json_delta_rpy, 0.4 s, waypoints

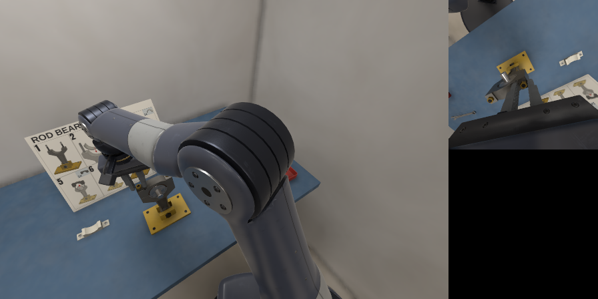R 339 419 219, 0 -1 -100, -40 92 -1, 21. Base. Head 2 45. Camera 22 158 692, 70 3 -71, 4 -100 0

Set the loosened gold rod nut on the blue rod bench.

{"arm": {"position": {"x": 0.0, "y": 0.0, "z": 0.6}, "rotation": {"roll": 0.0, "pitch": -0.1, "yaw": -46.9}}, "base": {"forward": 0.0, "left": 0.1, "turn_left": 0.0}}
